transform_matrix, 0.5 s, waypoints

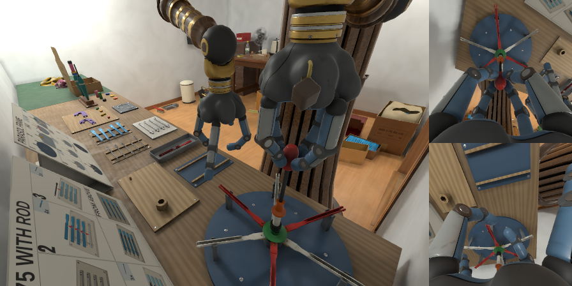R 479 -236 158, 0 0 -100, -17 99 0, 27, tips 0 -23 162, 146 0 157, 0 23 163, -146 0 158. L 626 -43 280, 0 0 -100, 73 -69 0, 19, tips 0 18 179, 19 0 178, 0 -20 179, -19 0 179. Base. Camera 930 -41 484, -76 -37 -53, -41 91 -5
right matrix: -0.986 -0.170 0.000 0.479 -0.170 0.986 0.000 -0.236 0.000 0.000 -1.000 0.158; gripper: 0.027; thumb: 0.000 -0.023 0.162; index: 0.146 0.000 0.157; middle: 0.000 0.023 0.163; ring: -0.146 0.000 0.158
left matrix: 0.686 0.727 0.001 0.626 0.727 -0.686 -0.002 -0.043 -0.001 0.001 -1.000 0.280; gripper: 0.019; thumb: 0.000 0.018 0.179; index: 0.019 0.000 0.178; middle: 0.000 -0.020 0.179; ring: -0.019 0.000 0.179
base: 0.000 0.000 0.000

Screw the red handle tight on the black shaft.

right thumb: 0.000 -0.024 0.163; middle: 0.000 0.023 0.162
left matrix: 0.955 0.296 -0.001 0.625 0.296 -0.955 0.001 -0.042 -0.001 -0.002 -1.000 0.279; gripper: 0.004; thumb: 0.002 0.004 0.171; index: -0.003 -0.001 0.165; middle: 0.000 0.004 0.165; ring: 0.003 -0.001 0.166
